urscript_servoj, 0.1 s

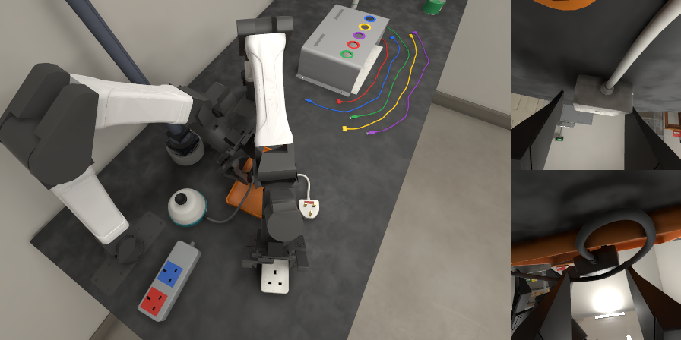R joints 84 13 119 37 149 77, 216 18 847, 87 1 -50, -2 100 -1, 67. L joints 53 35 90 9 83 -7, 377 -150 827, 33 -64 -69, 89 46 1, 75. Camera 394 -227 1413, -27 40 -88, 86 52 -3
servoj([1.4731, 0.2322, 2.0682, 0.6470, 2.6073, 1.3400]) # right
rq_move(27) # right
servoj([0.9312, 0.6111, 1.5762, 0.1578, 1.4562, -0.1193]) # left
rq_move(0) # left

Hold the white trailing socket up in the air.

servoj([1.4714, 0.2412, 2.0801, 0.6033, 2.6073, 1.3322]) # right
servoj([0.9312, 0.6283, 1.5725, 0.1383, 1.4620, -0.1184]) # left
